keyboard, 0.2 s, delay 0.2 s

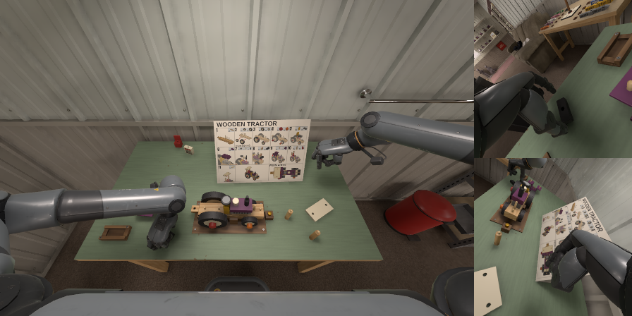R 323 514 395, 0 100 0, -94 0 34, 0, tips 24 44 81, 23 47 124, 6 44 75, -13 40 67. L -265 658 173, -3 100 0, 39 1 92, 47, tips 17 -3 124, 27 -90 125, 6 -44 75, -13 -40 67. Base. Head 0 50. Camera 1528, 0 77 64, 100 0 0

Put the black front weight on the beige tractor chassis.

L> f9 s1 x1
